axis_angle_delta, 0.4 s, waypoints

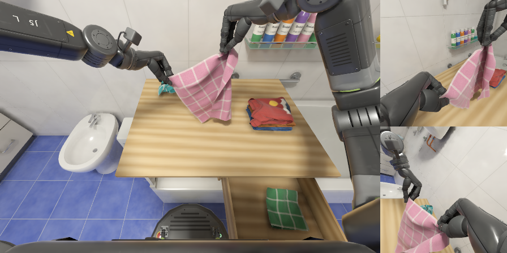R 519 -101 1182, 24 20 -95, 73 61 31, 0, tips 14 42 124, 22 49 125, 4 48 127, -13 47 121, -28 49 109. L 520 70 1073, -5 -52 -85, -93 33 -14, 0, tips 14 -40 125, 21 -52 126, 4 -51 126, -12 -47 121, -28 -49 110. Base. Head 0 50. Camera 93 0 1365, 61 0 -80, 0 -100 0

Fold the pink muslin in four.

right position: 0.0 0.0 0.0; thumb: 0.2 1.3 -0.5; index: -0.1 -0.6 -0.3; middle: 0.0 -0.5 -0.3; ring: 0.0 0.1 0.0; little: 0.0 0.0 0.0
left position: 0.0 0.0 0.0; thumb: 0.1 -1.4 -0.5; index: -0.1 1.0 -0.4; middle: 0.0 0.5 -0.2; ring: 0.0 0.0 0.0; little: 0.0 0.0 0.0
base: 0.0 0.0 0.0
